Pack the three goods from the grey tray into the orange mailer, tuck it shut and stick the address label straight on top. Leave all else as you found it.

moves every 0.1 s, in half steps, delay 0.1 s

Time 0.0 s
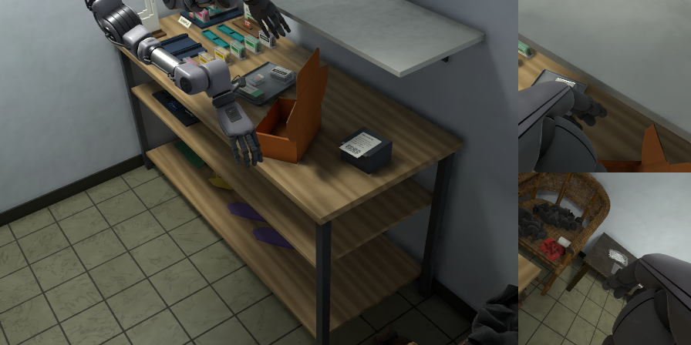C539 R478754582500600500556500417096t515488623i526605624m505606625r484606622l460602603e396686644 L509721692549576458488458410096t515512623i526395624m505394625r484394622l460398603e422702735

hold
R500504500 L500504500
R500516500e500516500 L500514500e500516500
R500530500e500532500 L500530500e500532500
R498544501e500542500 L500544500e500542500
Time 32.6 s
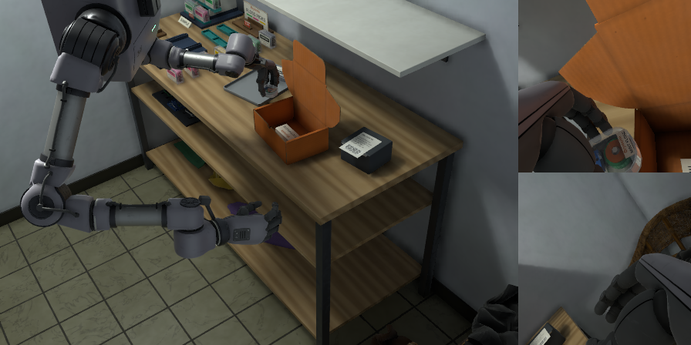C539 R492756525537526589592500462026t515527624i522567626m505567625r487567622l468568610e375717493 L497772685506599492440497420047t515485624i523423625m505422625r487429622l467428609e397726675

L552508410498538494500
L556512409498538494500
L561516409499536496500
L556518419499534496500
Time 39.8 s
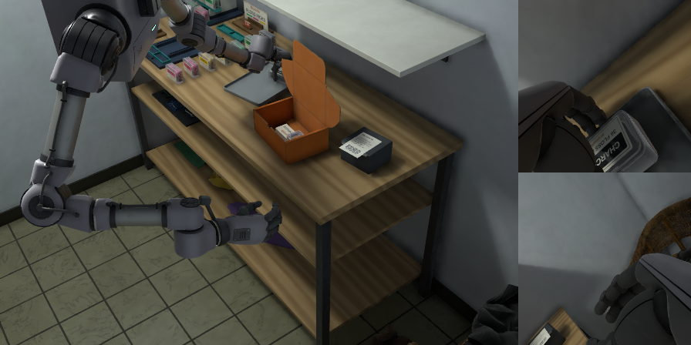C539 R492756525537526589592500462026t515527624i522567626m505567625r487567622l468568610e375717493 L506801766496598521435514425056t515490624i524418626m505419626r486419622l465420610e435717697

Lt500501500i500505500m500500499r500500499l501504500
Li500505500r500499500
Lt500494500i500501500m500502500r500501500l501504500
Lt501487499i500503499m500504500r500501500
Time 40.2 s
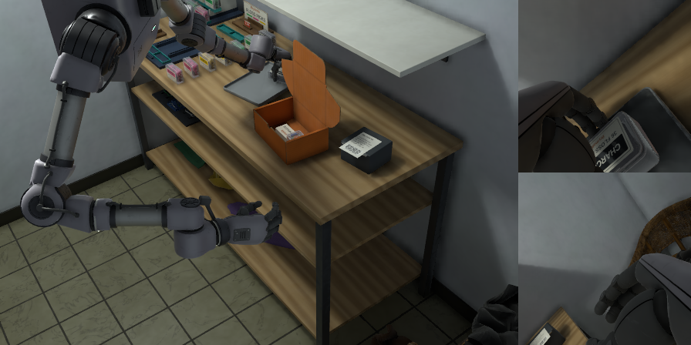C539 R492756525537526589592500462026t515527624i522567626m505567625r487567622l468568610e375717493 L506801766496598521435514425055t515490625i523421626m505421625r486420622l466425610e435717697

Lt501482498i500506499m500506499r500502500
Lt501484498m500505499r500502500
Li499508499m500506499l500501500
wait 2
L500486500
L499472498
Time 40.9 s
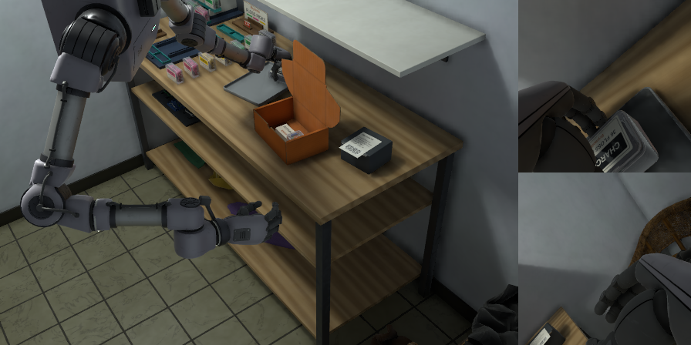C539 R492756525537526589592500462026t515527624i522567626m505567625r487567622l468568610e375717493 L506801766496598521435514425053t515489624i523421625m505421625r486420622l466427610e434716697

L494462491502502499500
L490462474503504501500
L479462446503508501500
L471462423504510500500
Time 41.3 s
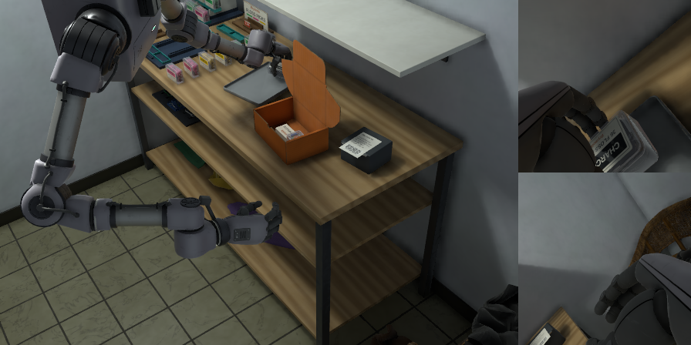C539 R492756525537526589592500462026t515527624i522567626m505567625r487567622l468568610e375717493 L505793763496597523433515427053t515489624i523421625m505421625r486420622l466427610e421713703

L464460411507510501500
L464460405508510503500
L465462406508512503500
L465464406507512501500
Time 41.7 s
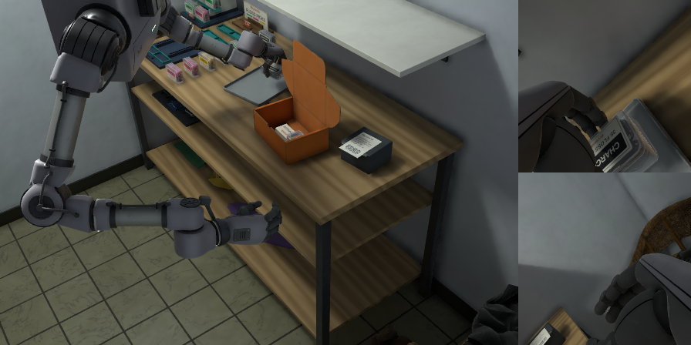C539 R492756525537526589592500462026t515527624i522567626m505567625r487567622l468568610e375717493 L498784744497596529428518433053t515489624i523421625m505421625r486420622l466427610e405708706

L466464404507512501500
L470464404506512504500
L476464402506512504500
L480466400503514503500
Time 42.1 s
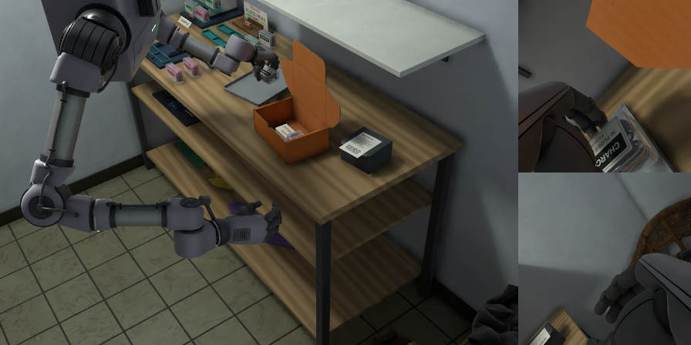C539 R492756525537526589592500462026t515527624i522567626m505567625r487567622l468568610e375717493 L491776725498594534422520440053t515489624i523421625m505421625r486420622l466427610e395709701

L490474399501514504500
L502478398499514503500
L519486398494514500500
L533492399489512500500
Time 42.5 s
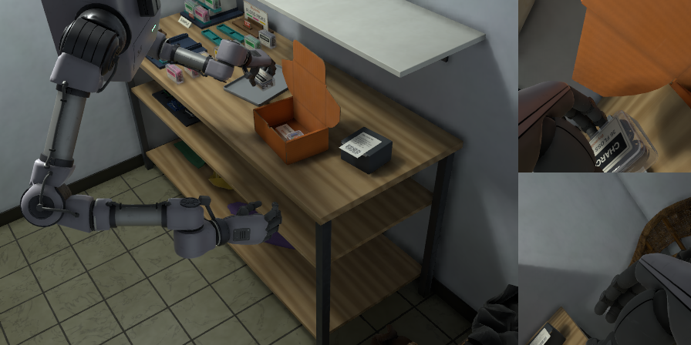C539 R492756525537526589592500462026t515527624i522567626m505567625r487567622l468568610e375717493 L490771703500594535416519449053t515489624i523421625m505421625r486420622l466427610e389719684

L544500405487510501500
L552508408487510499500
L553514416488510498500
L551518422488508498500
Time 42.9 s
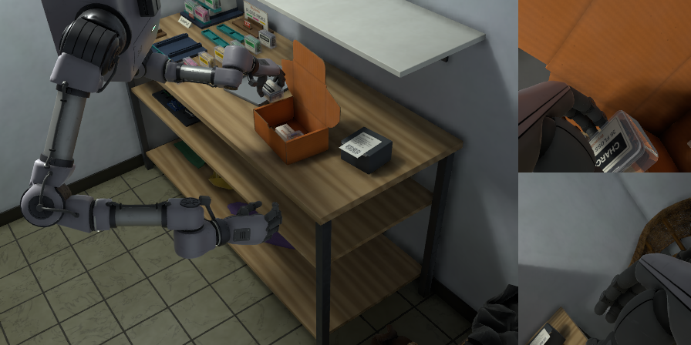C539 R492756525537526589592500462026t515527624i522567626m505567625r487567622l468568610e375717493 L499772683503596527413515454053t515489624i523421625m505421625r486420622l466427610e396729662

L541518441491506499500
L526516462495504498500
L509510486497502499500
hold
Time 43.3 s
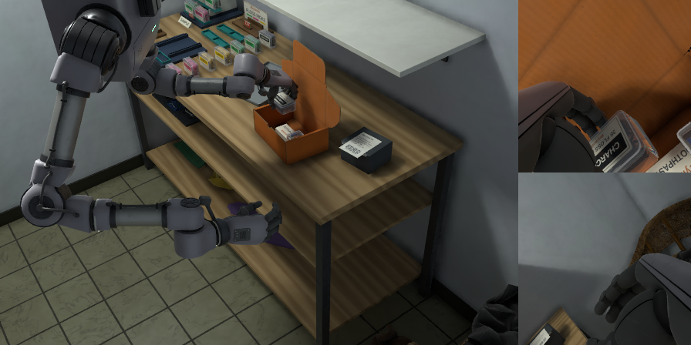C539 R492756525537526589592500462026t515527624i522567626m505567625r487567622l468568610e375717493 L507775672504597522411514456053t515489624i523421625m505421625r486420622l466427610e401732652

hold
hold
L500518500
L500536500
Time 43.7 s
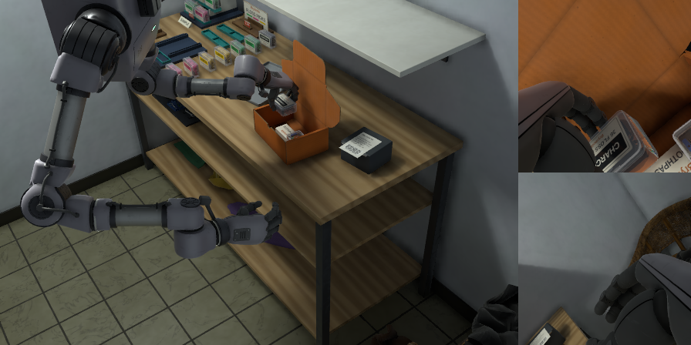C539 R492756525537526589592500462026t515527624i522567626m505567625r487567622l468568610e375717493 L507775672504597522411514456053t515489624i523421625m505421625r486420622l466427610e401732652

L500558500
L500568500
L500564500500502500500
L500550500
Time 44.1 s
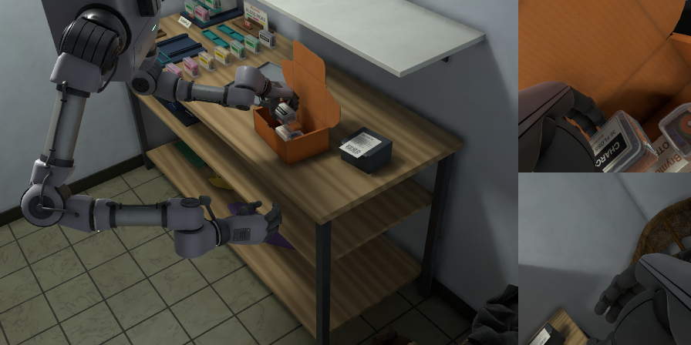C539 R492756525537526589592500462026t515527624i522567626m505567625r487567622l468568610e375717493 L507788672504597522411513457053t515489624i523421625m505421625r486420622l466427610e403732652

L500538500
L498530501t500488499i500506500m500505499
L500516500t500496500i500502500m500502500r500501500
L500508500t500501500i500499500m500499500r500499500
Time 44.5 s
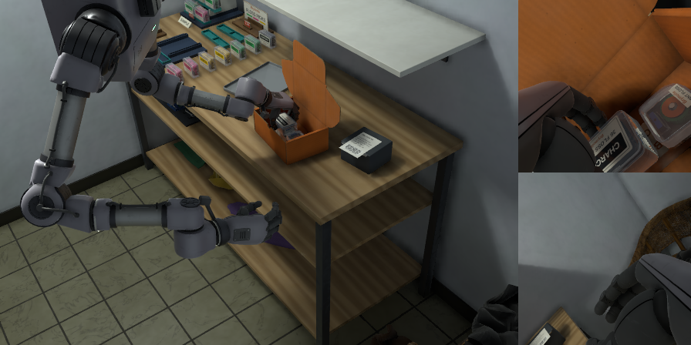C539 R492756525537526589592500462026t515527624i522567626m505567625r487567622l468568610e375717493 L507796672504597522411513457053t515489624i523421625m505421625r486420622l466427610e404732652

Ll500499500
Li500499500m500499500r500498500l500498500
Lt500501500i500499500m500499500
Lt500503500i500497500m500497500r500497500l499496500
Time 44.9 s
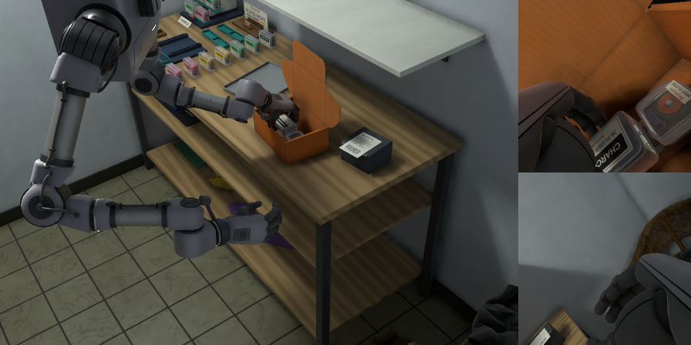C539 R492756525537526589592500462026t515527624i522567626m505567625r487567622l468568610e375717493 L507796672504597522411514457056t515491624i524419625m505419626r486419622l466426610e404732652

Lt500506500i501494500m500493500r499494500l498492500
Lt500503500l498491500
Ll498492500
L500490500t500499500
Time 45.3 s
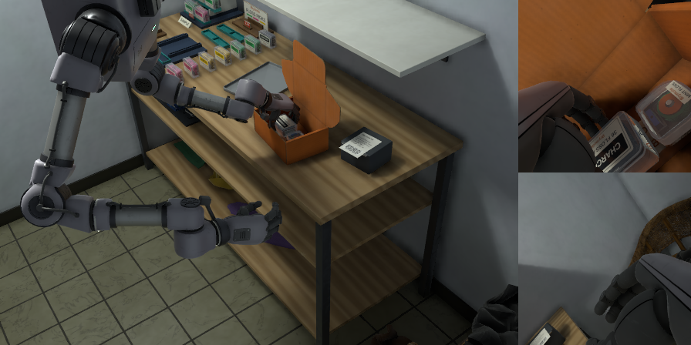C539 R492756525537526589592500462026t515527624i522567626m505567625r487567622l468568610e375717493 L507796672504597522411514457067t515495624i524414625m505413626r486413622l464416610e404732652

L500474500t500499500l500498500
L500454500
L500438500
L499440498496500500500t500496500i500503500m500504500r500503500l500502500
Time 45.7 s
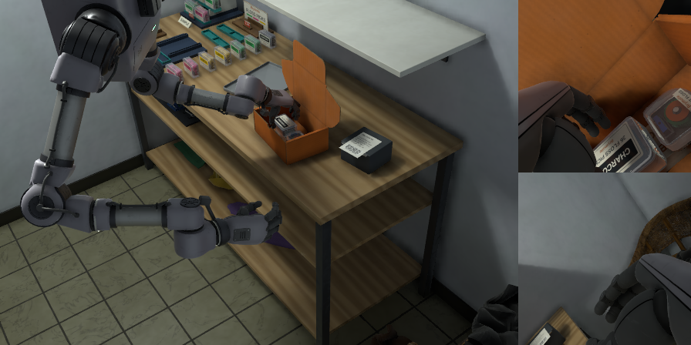C539 R492756525537526589592500462026t515527624i522567626m505567625r487567622l468568610e375717493 L507789672505598522411514457066t515494624i524413625m505412626r486413622l463413610e402732652

L499456496488504496500t500492500i499507500m500507500r501507500l501506500
L499470492479508496500t500490500i499510500m500510500r501510500l502508500
L498474484470510495500t500489500i499511500m500510500r501510500l502509499
L497476475465512494500t500489500i499511500m500511500r501510500l502509499
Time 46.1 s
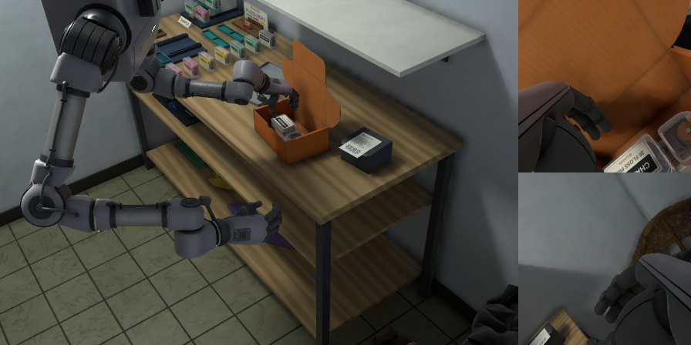C539 R492756525537526589592500462026t515527624i522567626m505567625r487567622l468568610e375717493 L507780670507599511409511459049t515486624i523422625m505421626r486421622l465421610e399731657

L497474471465512493500t500490500i500505500m500506500r500505500l502509500
L498476473465512493500t500498500i500505500m500506500r500505500l501504500
L498476473462514491500t500497500r500504500l501503500
L498478473460514492500m500501500
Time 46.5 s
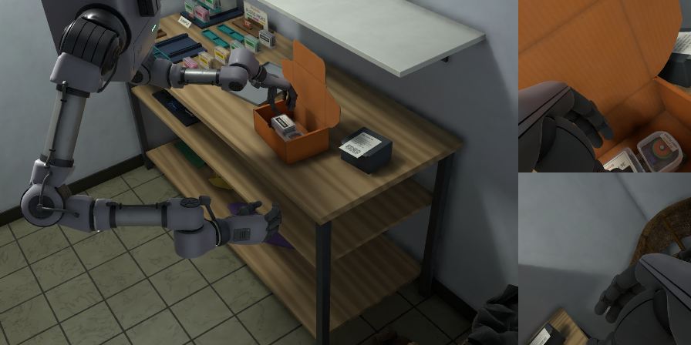C539 R492756525537526589592500462026t515527624i522567626m505567625r487567622l468568610e375716493 L506775663512598484407506465031t515476624i522431626m505431626r487430622l467430609e395728668

L499478475463512493500t500492499i500504499m500502499
L500478474463512493500t500499500i500501500m500501500l500501500
L500480474462512496500m500501500
L500482474462512496500
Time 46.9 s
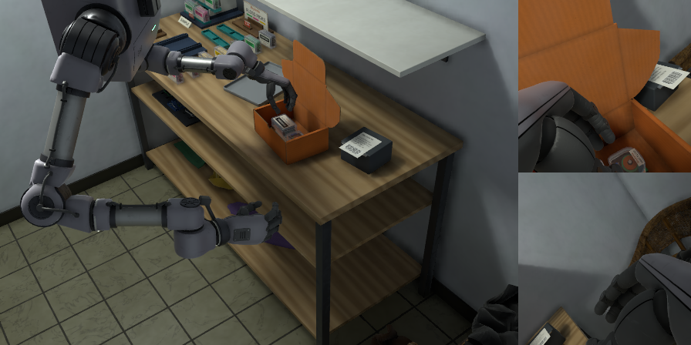C539 R492756525537526589592500462026t515527624i522567626m505567625r487567622l468568610e375717493 L506770657514590458404503473024t515472624i522434625m505433625r487432622l467431609e394722681

L501482476461510494500t500501500
L501482476461510494500
L501484476461508494500
L503484475461506494500
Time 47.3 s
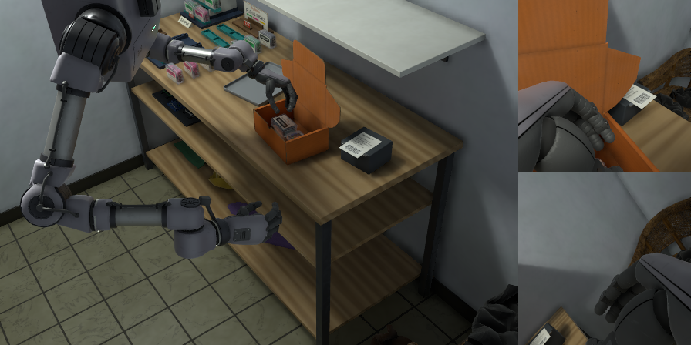C539 R492756525537526589592500462026t515527624i522567626m505567625r487567622l468568610e375717493 L506766650513574434402500480026t515474624i522433625m505433625r487432622l467432609e396717691

L502484471461506494500
L501482470461506494500
L503482469462504496500
L503482464461504494500
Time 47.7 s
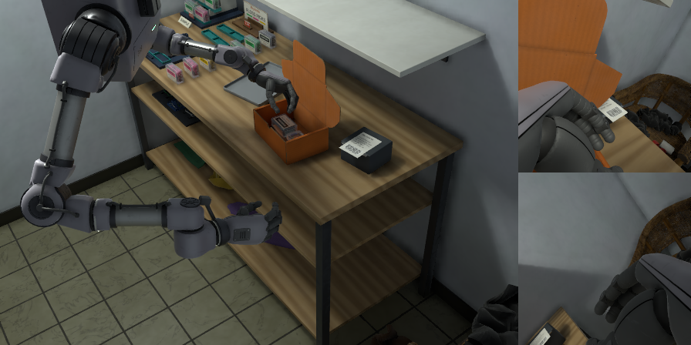C539 R492756525537526589592500462026t515527624i522567626m505567625r487567622l468568610e375717493 L506761643513552416401499484026t515474624i522433625m505433625r487432622l467432609e399715696

L502482461463504493500
L502482461468502496500
L501484470477502496500
L501490480486502497500
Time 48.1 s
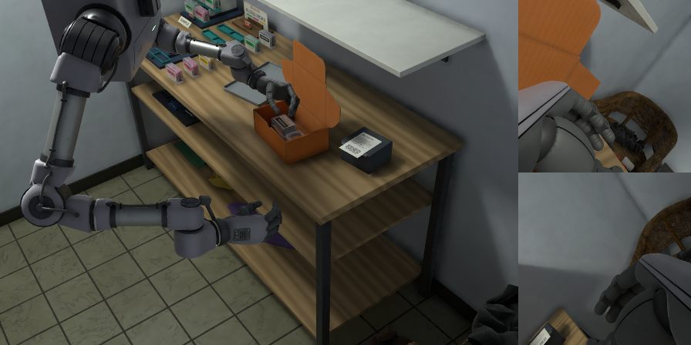C539 R492756525537526589592500462026t515527624i522567626m505567625r487567622l468568610e375717493 L507757635513530406401499486026t515474624i522433625m505433625r487432622l467432609e402716696

L501496491
hold
hold
hold
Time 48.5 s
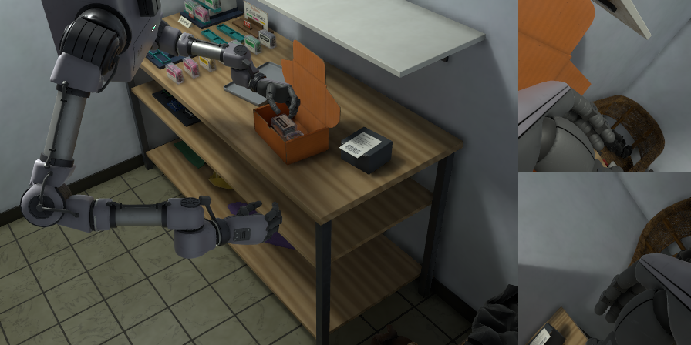C539 R492756525537526589592500462026t515527624i522567626m505567625r487567622l468568610e375717493 L507756633513526404401500487026t515474624i522433625m505433625r487432622l467432609e402717695

B500501504
B499504516
B497508533
B496511550
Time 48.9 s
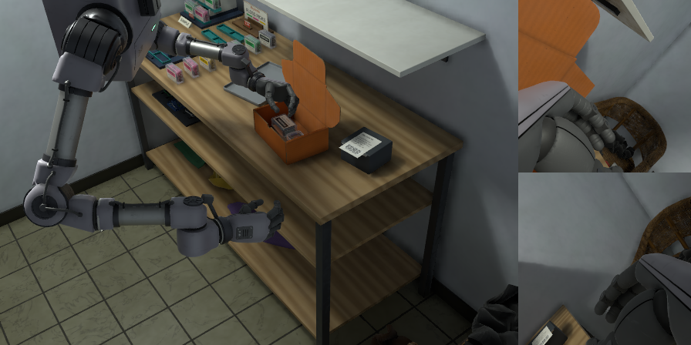C539 R495756530533526591594500466026t515527624i522567626m505567625r487567622l468568610e379717493 L505756639517526405402500483026t515474624i522433625m505433625r487432622l467432609e397717697

B495514563
B495515569
B494515569
B495514563
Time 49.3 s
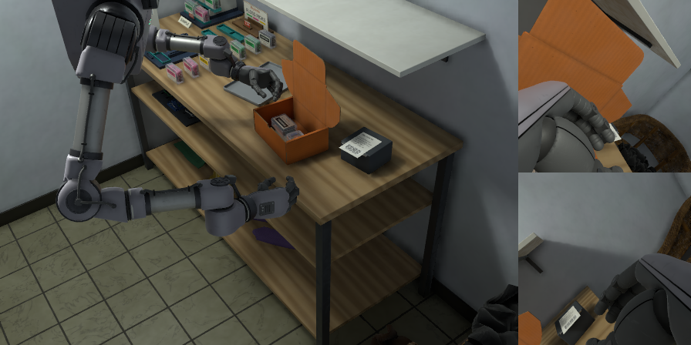C539 R503756556515526595599500484026t515527624i522567626m505567625r487567622l468568610e397717497 L493756664535526410407500464026t515474624i522433625m505433625r487432622l467432609e376716700

B496512554
B497509539
B498505522
B503504510
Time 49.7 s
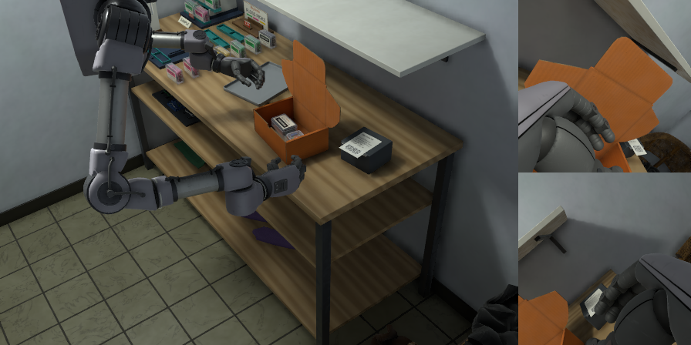C539 R506756572503526597600500496026t515527624i522567626m505567625r487567622l468568610e408717501 L482756678545526415412500453026t515474624i522433625m505433625r487432622l467432609e362717700

B515507512
B529514522
B541522533
B547526539
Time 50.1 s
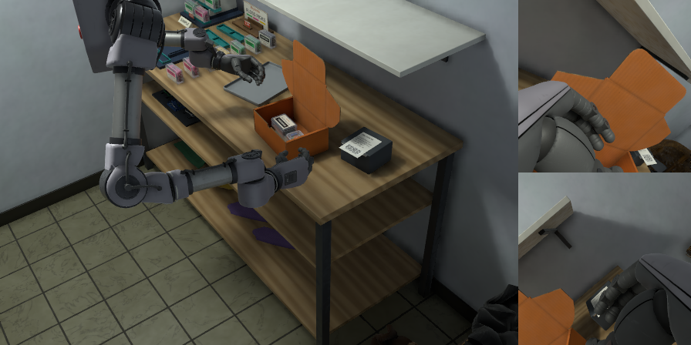C539 R516756585498526597600500502026t515527624i522567626m505567625r487567622l468568610e422716509 L486756690550526418415500448026t515474624i522433625m505433625r487432622l467432609e365717705

B546525538
B539521532
B526514522
hold
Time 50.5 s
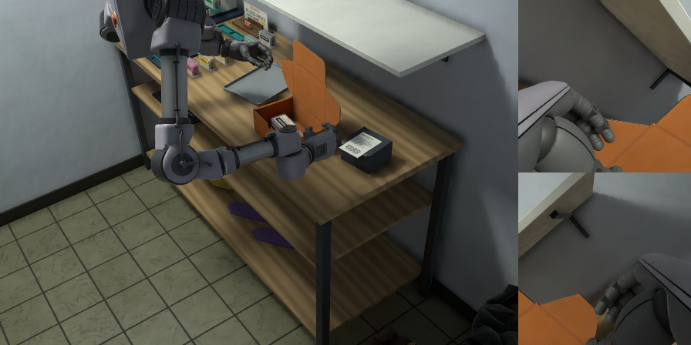C539 R532756610489525596599500512026t515527624i522567626m505567625r487567622l468568610e445717524 L493755711558526423420500440026t515474624i522433625m505433625r487432622l467432609e370717714

hold
hold
L500500500
hold
